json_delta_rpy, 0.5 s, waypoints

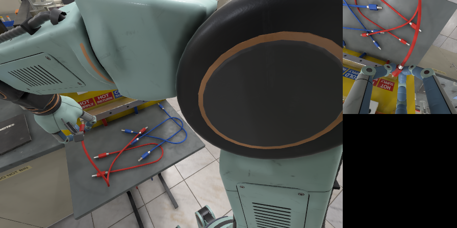R 426 257 1097, 26 -9 -96, 24 97 -3, 8, tips 0 -17 144, 6 8 141, -3 8 140. Base. Head -31 46. Camera 44 168 1463, 59 -36 -72, -52 -86 0

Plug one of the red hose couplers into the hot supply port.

{"arm": {"position": {"x": 44.9, "y": -24.3, "z": -82.8}, "rotation": {"roll": 0.0, "pitch": -0.1, "yaw": 21.1}, "grip": 0.31, "thumb": {"thumb_x": 0.0, "thumb_y": 40.6, "thumb_z": -32.8}, "index": {"index_x": -34.9, "index_y": -25.0, "index_z": -43.8}, "middle": {"middle_x": 31.8, "middle_y": -25.2, "middle_z": -41.8}}, "base": {"forward": 0.2, "left": 0.1, "turn_left": 0.0}}
